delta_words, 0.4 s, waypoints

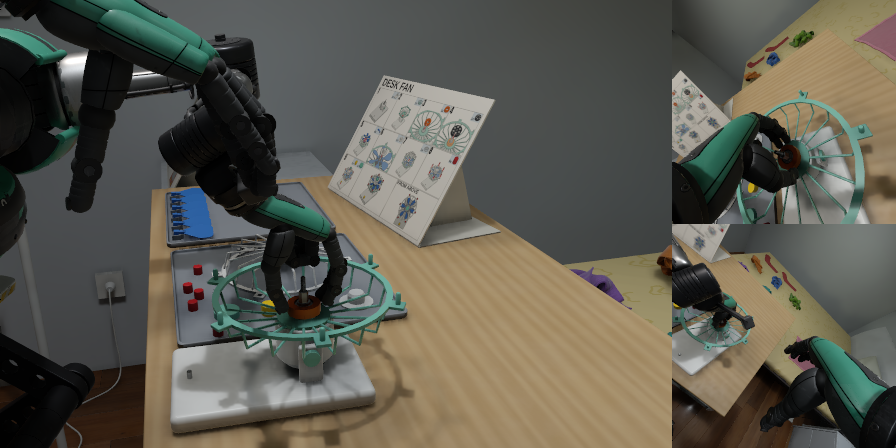R -114 120 409, 0 100 0, 92 0 40, 96, tips 15 -12 123, 21 106 124, 4 106 125, -13 107 122, -28 104 102. L -39 330 650, 0 100 -1, -89 0 -46, 39, tips 15 -19 124, 24 -74 125, 6 -73 125, -10 -40 66, -22 -39 60. Base. Camera 442, 0 34 94, 100 1 0

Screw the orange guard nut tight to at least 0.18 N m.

R right 0t500500500i500500500r500500500 L away 1 tipaway 1 ccw 7 close 10t500497500i500506500m500504500r500500500l500500500 B500500500
